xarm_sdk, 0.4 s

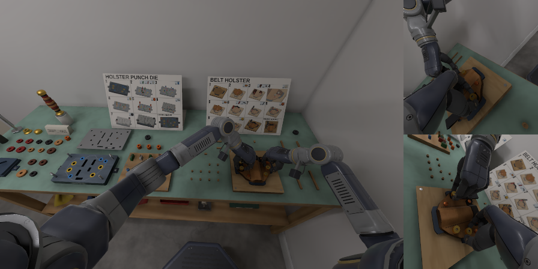R 465 -275 46, 0 -1 -100, 72 70 -1, 8, tips 14 31 124, 16 63 125, 7 45 63, -10 43 56, -22 42 51. L 456 -156 49, 0 1 -100, 25 97 1, 7, tips 17 -31 124, 16 -63 125, 7 -43 64, -10 -41 57, -22 -40 52. Base. Head 3 48. Camera 112 2 640, 67 4 -74, 5 -100 0
right.set_servo_cartesian([465.2, -275.0, 45.7, -179.6, 0.2, 134.1])
right.set_gripper_position(71)
right.move_thumb(14.2, 31.2, 124.0)
right.move_index(15.9, 63.5, 124.8)
right.move_middle(6.6, 44.8, 62.6)
right.move_ring(-10.1, 42.6, 55.9)
right.move_little(-21.9, 41.9, 50.9)
left.set_servo_cartesian([456.0, -156.2, 49.1, 179.5, -0.2, 165.3])
left.set_gripper_position(58)
left.move_thumb(17.1, -31.3, 123.9)
left.move_index(16.0, -62.5, 124.8)
left.move_middle(6.7, -43.3, 63.8)
left.move_ring(-9.8, -40.6, 56.8)
left.move_little(-22.0, -40.4, 52.1)
base.move(0.0, 0.0, 0.0)
head.move(3.0, 48.0)

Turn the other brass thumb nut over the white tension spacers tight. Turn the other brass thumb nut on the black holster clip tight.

right.set_servo_cartesian([465.8, -274.2, 45.8, -180.0, -0.1, 182.1])
right.set_gripper_position(69)
right.move_thumb(15.2, 31.4, 124.0)
right.move_index(14.9, 64.6, 124.8)
right.move_middle(6.6, 43.7, 73.6)
right.move_ring(-10.0, 40.4, 65.3)
right.move_little(-21.1, 39.4, 58.4)
left.set_servo_cartesian([454.4, -156.2, 49.8, 179.8, -0.2, 212.9])
left.set_gripper_position(60)
left.move_thumb(15.1, -32.4, 123.9)
left.move_index(15.5, -64.1, 124.7)
left.move_middle(6.2, -43.3, 71.3)
left.move_ring(-9.8, -40.6, 63.8)
left.move_little(-21.0, -39.4, 57.6)
base.move(-0.1, 0.1, 0.0)
head.move(3.1, 48.0)
